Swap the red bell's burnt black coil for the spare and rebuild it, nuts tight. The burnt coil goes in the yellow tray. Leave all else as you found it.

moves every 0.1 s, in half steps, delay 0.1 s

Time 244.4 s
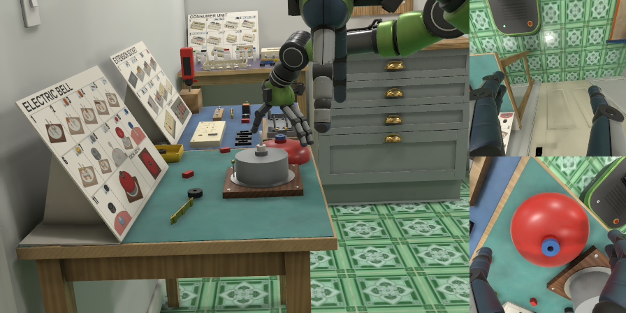C517 R522595590500600500566500425126t500407633i512591635m488592634e608519537 L525534410500600500478500402126t500575645i512426647m488426647e605519423

R501542499
R501524499
hold
hold
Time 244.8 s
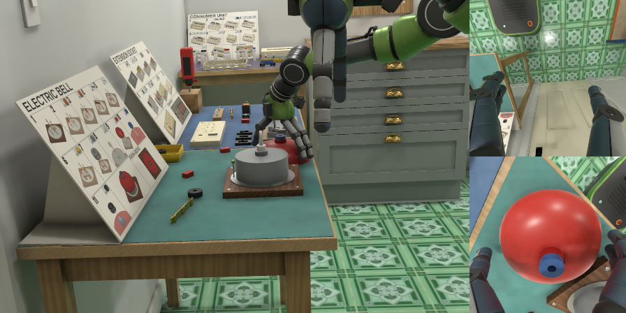C517 R522604590500600500566500425126t500407633i512591635m488592634e605519538 L525534410500600500478500402126t500575645i512426647m488426647e605519423

hold
Rt500504503i500496503m500496503
Rt500512509i500488509m500488509
Ri500489508
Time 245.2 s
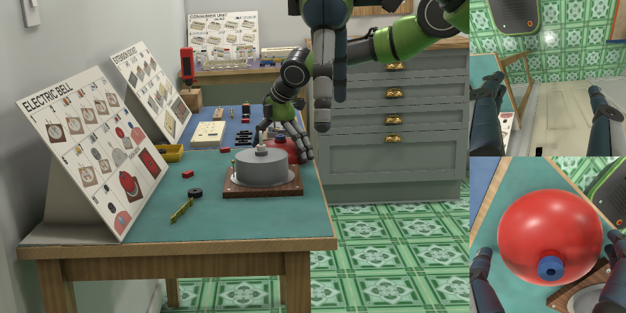C517 R523605590500600500566500425126t500407634i512591635m488592635e605519538 L525534410500600500478500402126t500575645i512426647m488426647e605519423

Rt500511508i500489508m500488508
Rt500512506i500500499m500487506
Rt500508503i500498501m500498501
Rt500516506i500486506m500487505
Rt500533508i500471509m500473508
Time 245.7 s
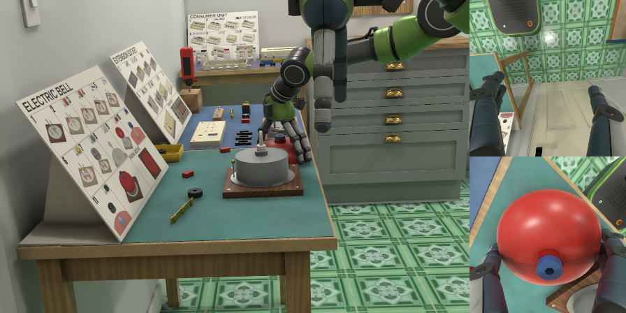C517 R523604590500600500566500425126t500420643i512584641m488582642e606519538 L525534410500600500478500402126t500575645i512426647m488426647e605519423

R503498500t500547508i500459511m500460510
R501486499t500547507
R501468499t500550508i500457511m500457510
R500434500i500457510
R499404496t500549507
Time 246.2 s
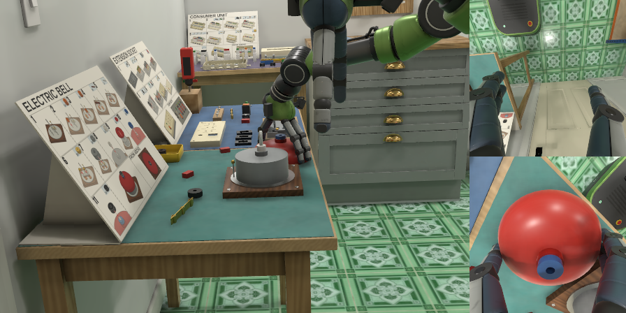C517 R523604590500600500566500425126t500423643i512582642m488580643e606519537 L525535410500600500478500402126t500575645i512426647m488426647e605519423

R494386476
R488384451
R478398423
R471416401
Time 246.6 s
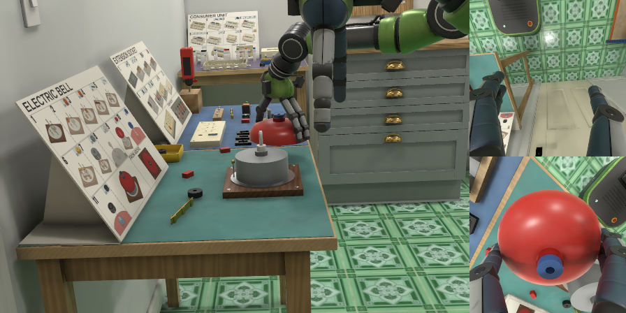C517 R522587587500600500566500425126t500422643i512581642m488580643e610519535 L525534410500600500478500402126t500575645i512426647m488426647e605519423

R466430387
R465436383
R464438381
R465442380
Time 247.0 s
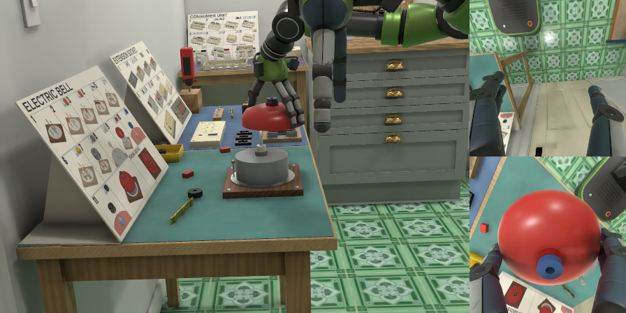C517 R517575571500600501566501425126t500422643i512581642m488580643e612519534 L525534410500600500478500402126t500575645i512426647m488426647e605519423

R465460380
R466484387
R475530414
R485566448
